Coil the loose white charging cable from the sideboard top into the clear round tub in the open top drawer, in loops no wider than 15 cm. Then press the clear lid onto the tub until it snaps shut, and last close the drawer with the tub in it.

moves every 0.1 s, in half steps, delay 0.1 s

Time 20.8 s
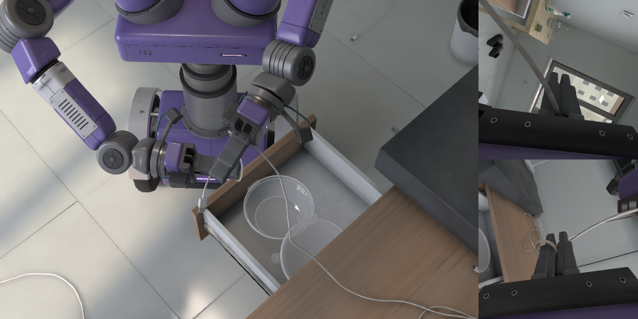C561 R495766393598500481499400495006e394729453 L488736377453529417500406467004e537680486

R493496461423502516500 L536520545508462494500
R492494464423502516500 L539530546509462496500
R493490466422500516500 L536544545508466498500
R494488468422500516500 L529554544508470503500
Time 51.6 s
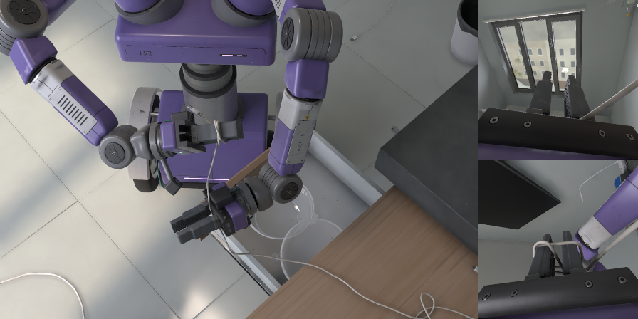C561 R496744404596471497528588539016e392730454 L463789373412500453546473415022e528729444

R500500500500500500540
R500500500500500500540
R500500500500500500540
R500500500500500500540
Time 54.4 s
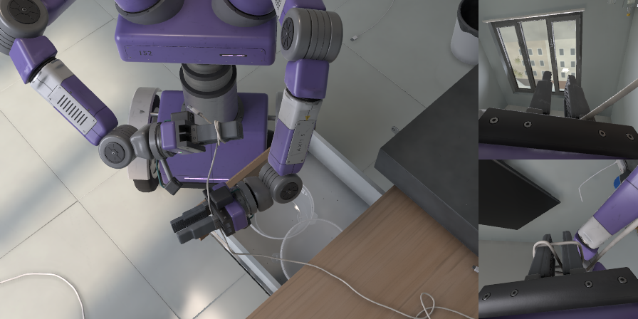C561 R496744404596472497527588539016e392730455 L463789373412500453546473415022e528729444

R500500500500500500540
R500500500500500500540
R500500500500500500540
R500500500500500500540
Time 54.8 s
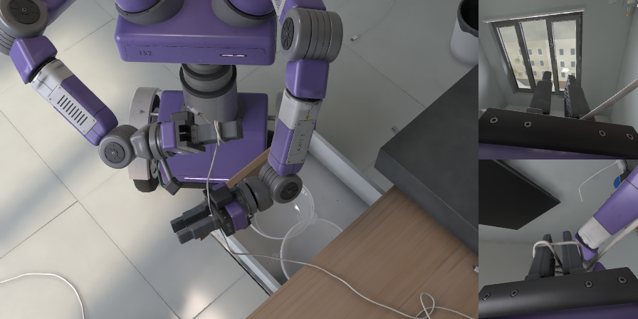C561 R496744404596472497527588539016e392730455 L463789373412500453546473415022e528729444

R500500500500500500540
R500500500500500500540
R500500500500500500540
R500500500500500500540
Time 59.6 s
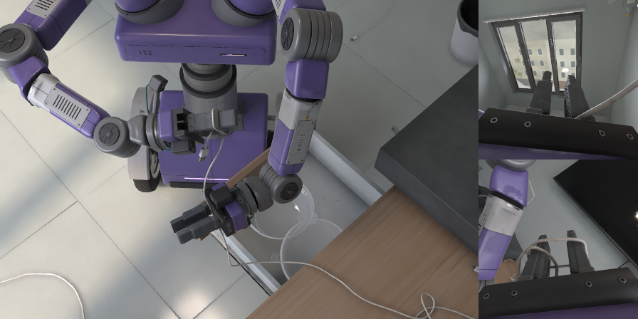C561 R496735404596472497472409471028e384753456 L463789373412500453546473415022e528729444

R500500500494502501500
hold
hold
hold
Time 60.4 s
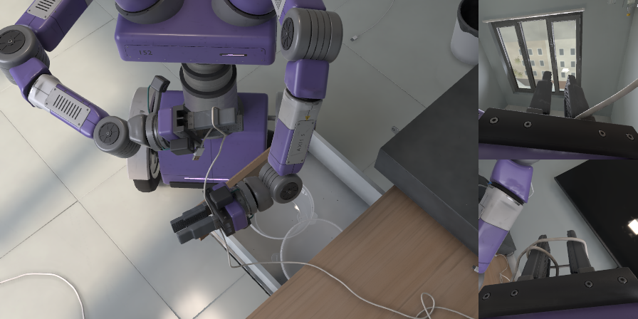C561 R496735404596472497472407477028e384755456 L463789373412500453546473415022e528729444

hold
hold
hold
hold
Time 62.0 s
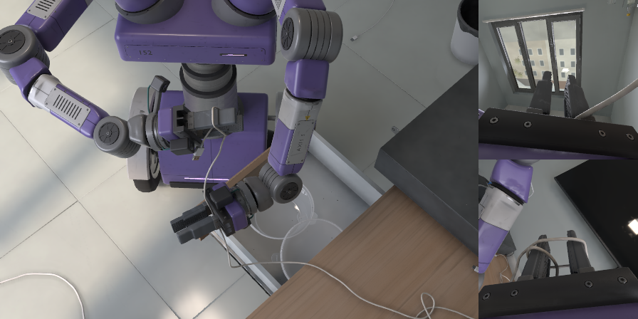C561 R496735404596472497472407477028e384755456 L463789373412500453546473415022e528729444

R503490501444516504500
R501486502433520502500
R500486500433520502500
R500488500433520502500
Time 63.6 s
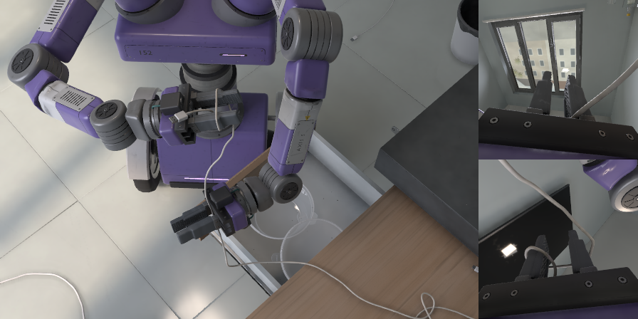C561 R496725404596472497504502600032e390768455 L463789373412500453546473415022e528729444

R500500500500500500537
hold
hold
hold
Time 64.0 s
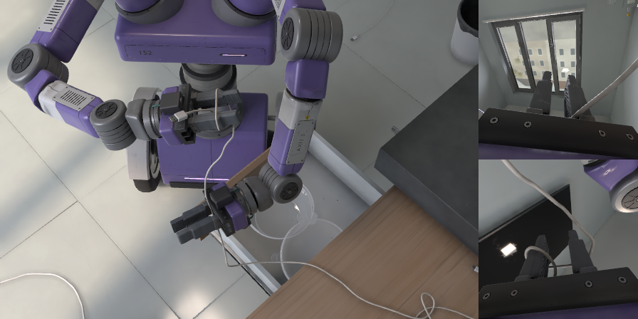C561 R496725404596472497504502600032e390768455 L463789373412500453546473415022e528729444

hold
hold
hold
hold
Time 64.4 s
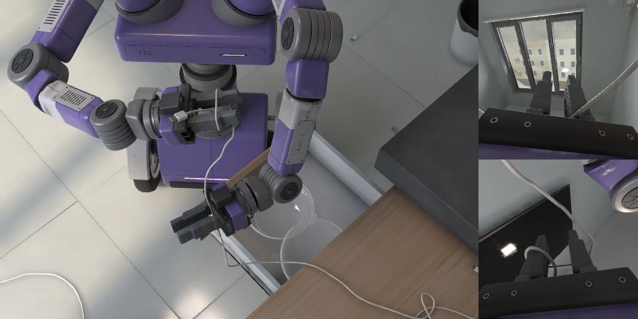C561 R496725404596472497504502600032e390768455 L463789373412500453546473415022e528729444

hold
hold
hold
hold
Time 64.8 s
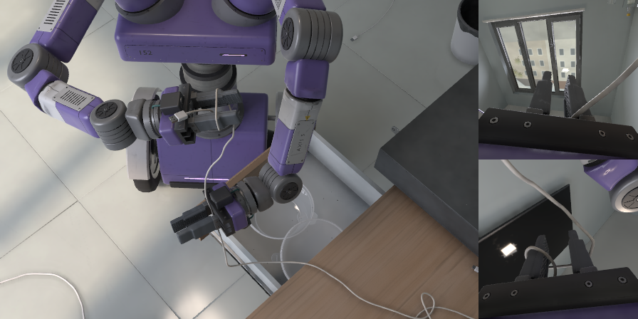C561 R496725404596472497504502600032e390768455 L463789373412500453546473415022e528729444

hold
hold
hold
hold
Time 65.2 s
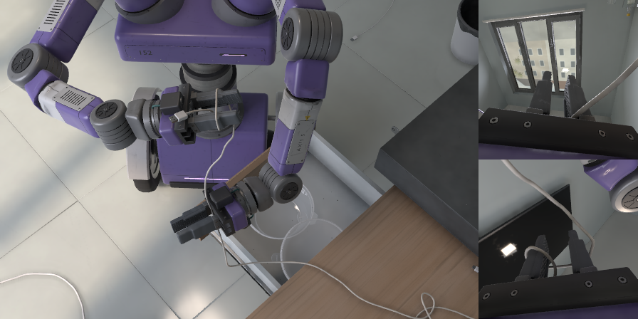C561 R496725404596472497504502600032e390768455 L463789373412500453546473415022e528729444

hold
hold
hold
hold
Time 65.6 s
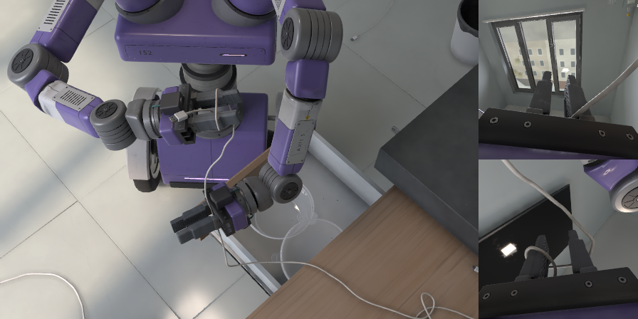C561 R496725404596472497504502600032e390768455 L463789373412500453546473415022e528729444

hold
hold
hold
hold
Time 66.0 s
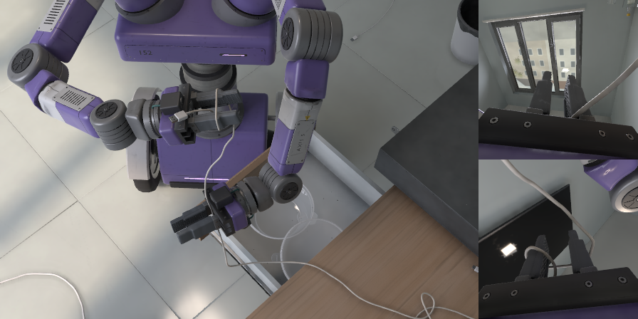C561 R496725404596472497504502600032e390768455 L463789373412500453546473415022e528729444

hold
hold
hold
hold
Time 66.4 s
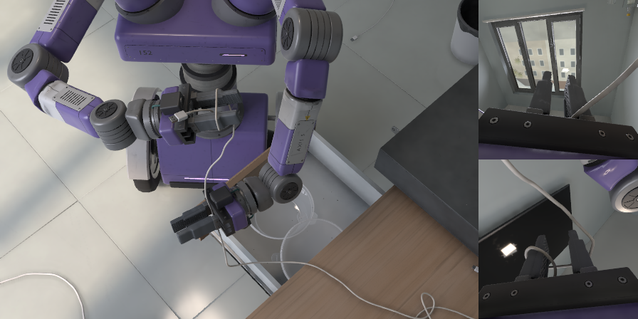C561 R496725404596472497504502600032e390768455 L463789373412500453546473415022e528729444

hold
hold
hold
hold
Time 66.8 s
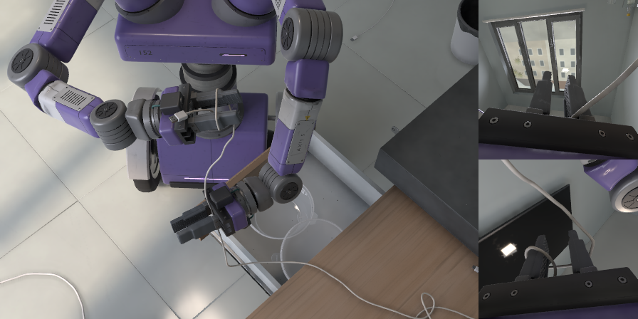C561 R496725404596472497504502600032e390768455 L463789373412500453546473415022e528729444

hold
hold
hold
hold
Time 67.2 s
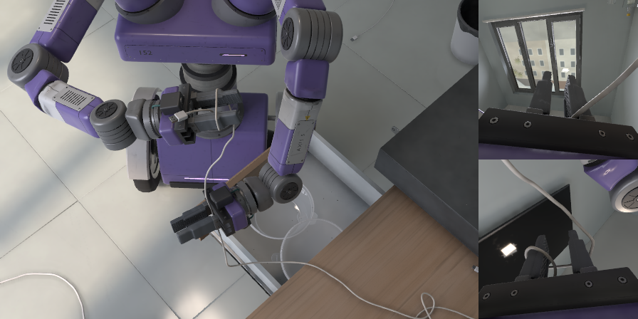C561 R496725404596472497504502600032e390768455 L463789373412500453546473415022e528729444

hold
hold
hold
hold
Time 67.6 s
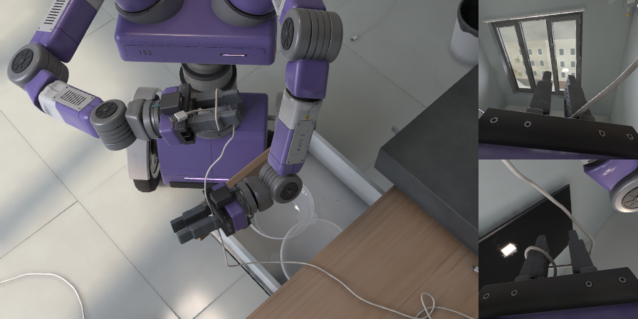C561 R496725404596472497504502600032e390768455 L463789373412500453546473415022e528729444

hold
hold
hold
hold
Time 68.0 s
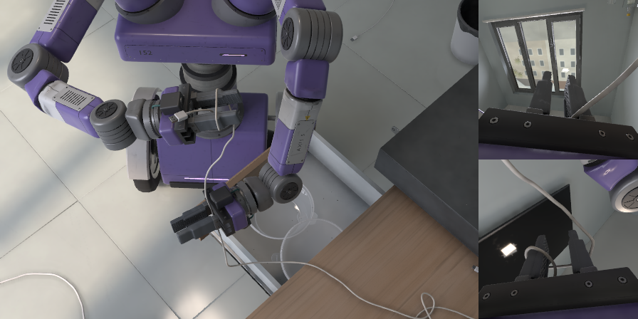C561 R496725404596472497504502600032e390768455 L463789373412500453546473415022e528729444

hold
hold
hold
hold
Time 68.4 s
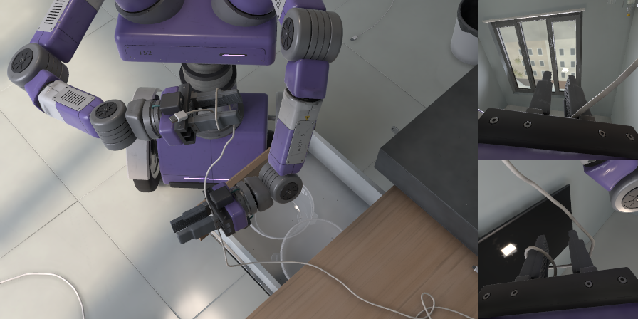C561 R496725404596472497504502600032e390768455 L463789373412500453546473415022e528729444

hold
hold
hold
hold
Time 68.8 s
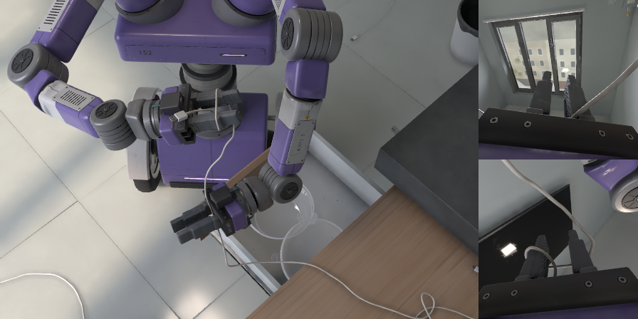C561 R496725404596472497504502600032e390768455 L463789373412500453546473415022e528729444

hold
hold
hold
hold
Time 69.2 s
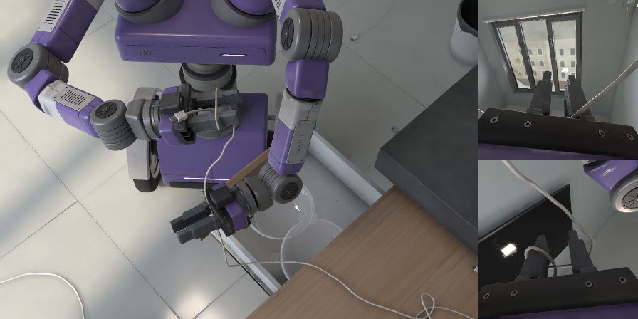C561 R496725404596472497504502600032e390768455 L463789373412500453546473415022e528729444

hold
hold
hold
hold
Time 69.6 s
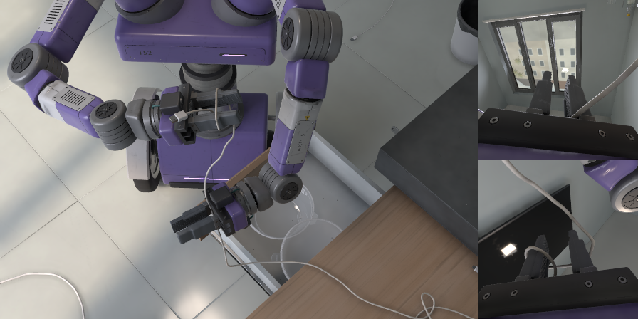C561 R496725404596472497504502600032e390768455 L463789373412500453546473415022e528729444

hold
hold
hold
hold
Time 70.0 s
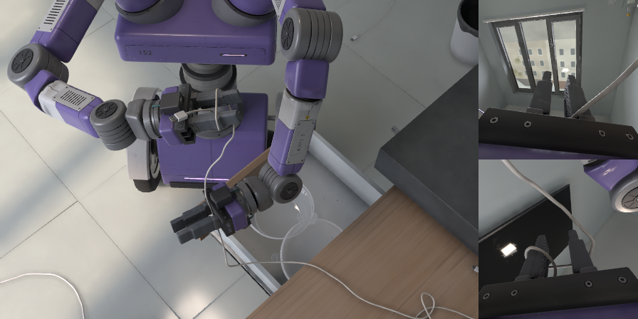C561 R496725404596472497504502600032e390768455 L463789373412500453546473415022e528729444

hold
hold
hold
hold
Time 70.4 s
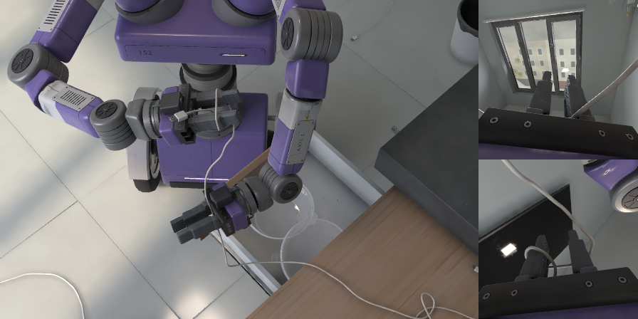C561 R496725404596472497504502600032e390768455 L463789373412500453546473415022e528729444

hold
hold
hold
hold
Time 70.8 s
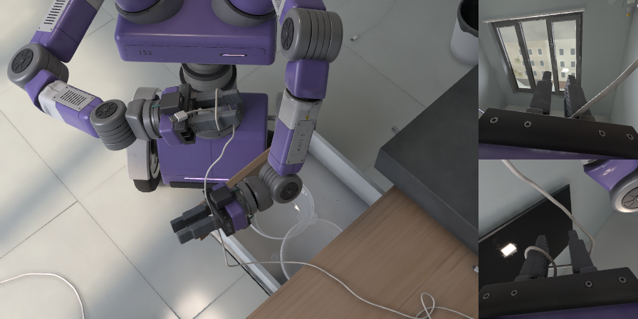C561 R496725404596472497504502600032e390768455 L463789373412500453546473415022e528729444

R500500500496502500534
R500498500474508501500
R499496498450514501500
R500494500437518503500
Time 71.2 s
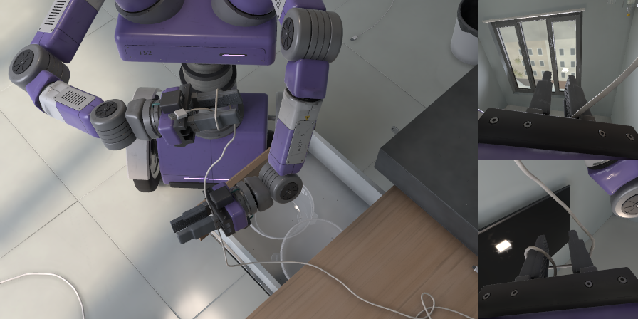C561 R496725404596472497508515599032e390768455 L463789373412500453546473415022e528729444

R500494500435520503500
R500494500434520504500
R500496500435518502500
R502496499435518502500
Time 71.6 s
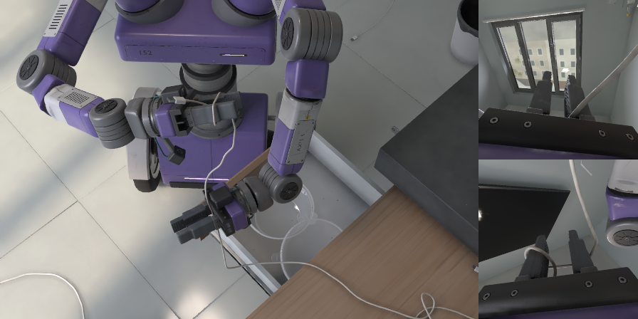C561 R496724404596472497520559578033e393772455 L463789373412500453546473415022e528729444

R500496500435520503500
R500494500435520503500
R500496500440518504500
R502498499463512502500
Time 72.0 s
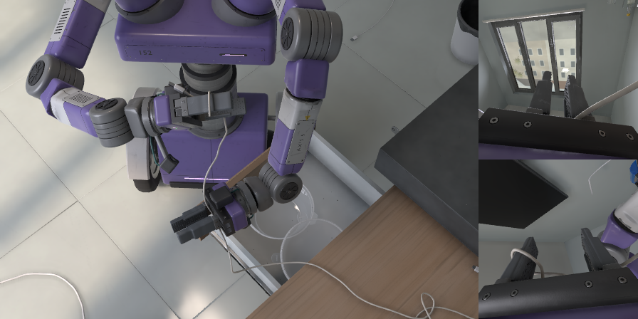C561 R496723404596472497527588539066e397776455 L463789373412500453546473415022e528729444

R500498500487504500500
hold
hold
hold
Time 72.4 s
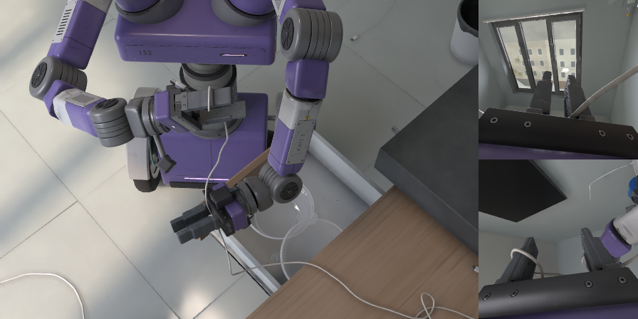C561 R496722404596471497528592528066e398777455 L463789373412500453546473415022e528729444

hold
hold
hold
hold
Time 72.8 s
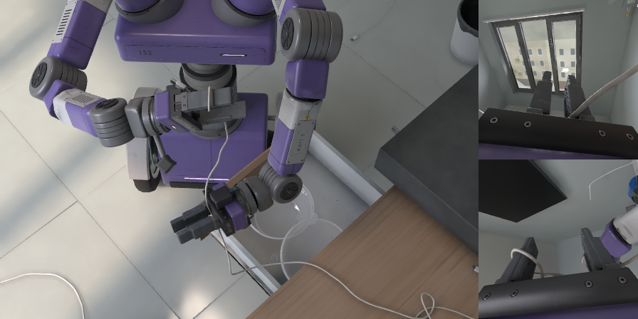C561 R496723404596471497528592528066e398777455 L463789373412500453546473415022e528729444

R500510500539488499500
R500520500580478496500e483496506
R497524499597472495500
R500524500599470494500
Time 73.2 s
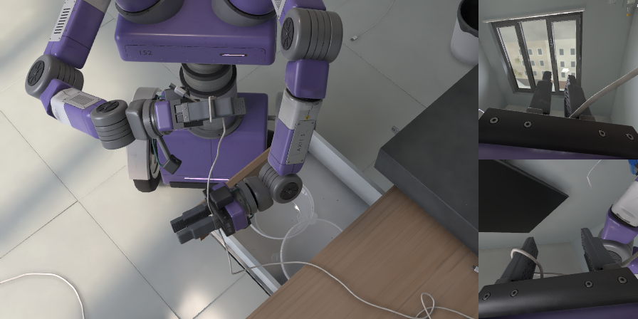C561 R496725404596471496525574562066e396776455 L463789373412500453546473415022e528729444

R500524500598470497500
R500524500598470497500
R500522500598472497500
R500522500598472497500
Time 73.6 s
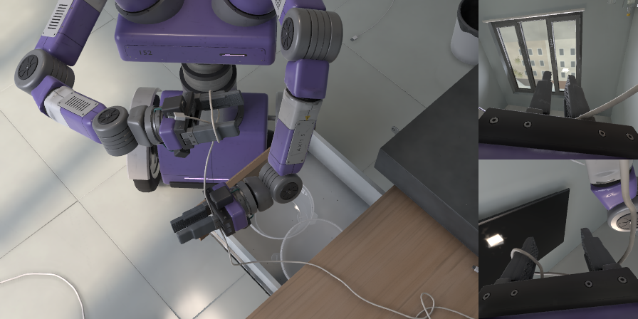C561 R496730404596471497507512599066e392773456 L463789373412500453546473415022e528729444

R500522500597470495500
R500524500597470495500
R500524500598472497500
R500524500598472497500
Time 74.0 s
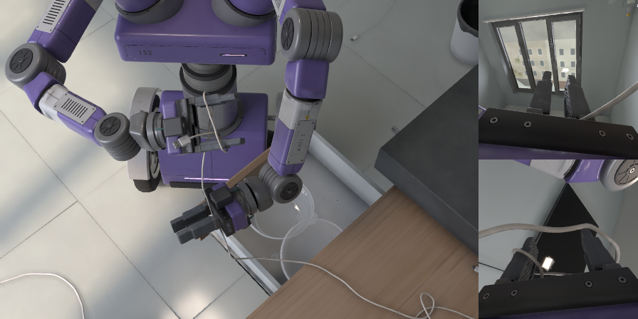C561 R496735404596471497486444582066e388769457 L463789373412500453546473415022e528729444

R500524500597470495500
R500524500597470495500
R500522500597472495500
R501522502598472497500
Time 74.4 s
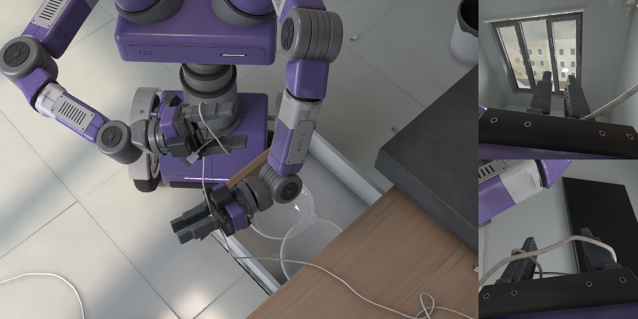C561 R496740404596471497473406520066e386764457 L463789373412500453546473415022e528729444

R501518502598470497500e497474497
R500512500597470495500
R499508498597472495500
R500502500597472495500
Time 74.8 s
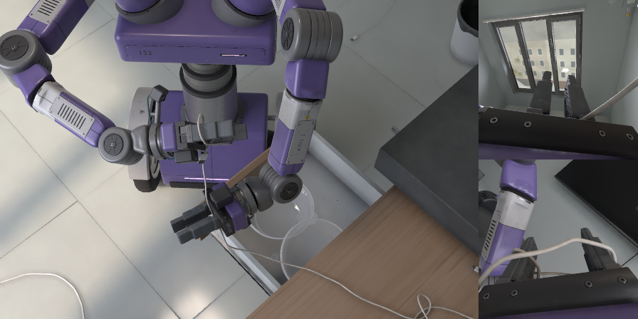C561 R496744404596471497474419448066e385758456 L463789373412500453546473415022e528729444

R501500502598470497500
R500500500598470497500
R502500499597472495500
R500500500597472495500
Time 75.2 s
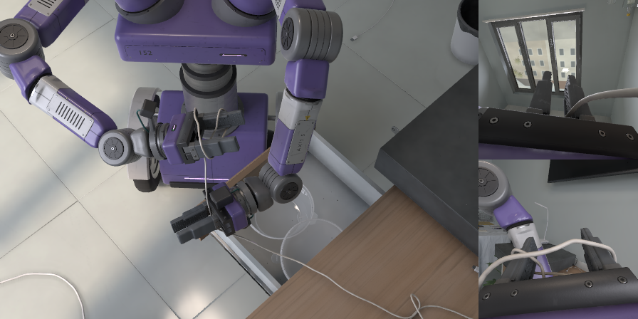C561 R496744404596472497489475404066e385749456 L463789373412500453546473415022e528729444

R500500500598472497500e504462500
R501502497599474500500
R502502499599476500500
R502502499598476498500
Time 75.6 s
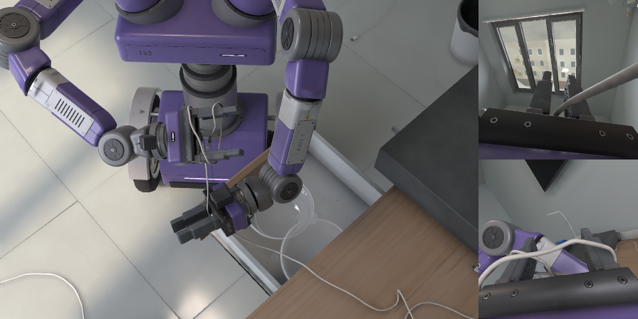C561 R496744403596473496509546412066e386741455 L463789373412500453546473415022e528729444

R500502500600476498500
R502502499600478498500e508466503
R502502499600480498500
R499502498600480498500
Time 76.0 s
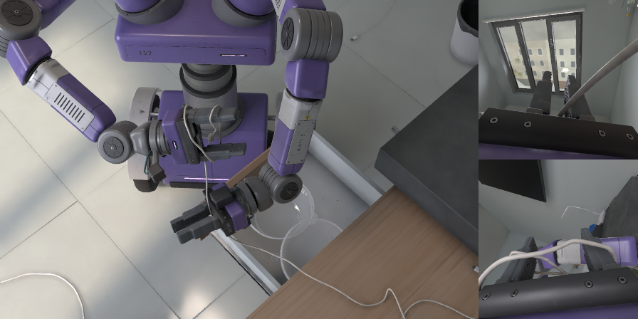C561 R496745403597477493520592467066e388732456 L463789373412500453546473415022e528729444

R499502498601480495500
R502502499595482496500
R502502499560488496500
R500500500522496499500
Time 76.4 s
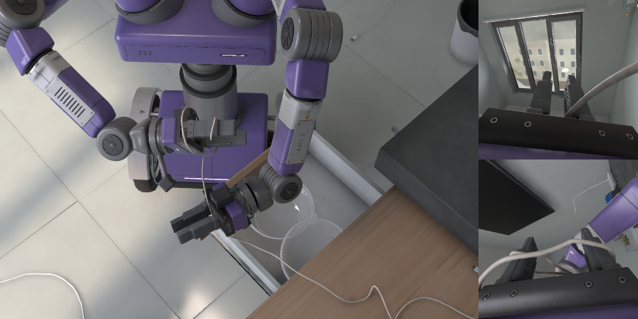C561 R496745403598480492522591536066e391725456 L463789373412500453546473415022e528729444

hold
hold
hold
hold
